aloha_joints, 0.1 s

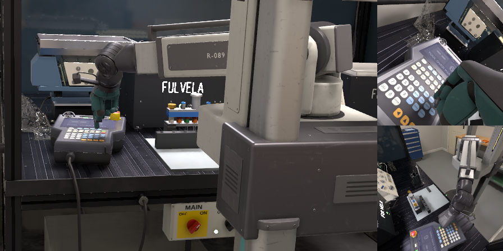R joints -41 81 51 -29 -56 54, 552 361 87, 0 -1 -100, 100 -1 0, 0, tips 21 45 80, 18 50 119, 6 36 87, -9 31 78, -20 32 71. Torso joints 673. Base. Camera -1124 626 509, 93 -29 -23, -28 -96 6
[-0.724, 1.411, 0.051, -0.511, -0.975, 0.934, 0.00, 0.021, 0.045, 0.080, 0.018, 0.050, 0.119, 0.006, 0.036, 0.087, -0.009, 0.031, 0.078, -0.020, 0.032, 0.071, 0.673, 0.000, 0.000, 0.000]

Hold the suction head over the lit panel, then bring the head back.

[-0.726, 1.415, 0.052, -0.512, -0.979, 0.934, 0.00, 0.022, 0.045, 0.081, 0.018, 0.049, 0.119, 0.006, 0.036, 0.087, -0.009, 0.031, 0.078, -0.019, 0.032, 0.071, 0.673, 0.000, 0.000, 0.000]
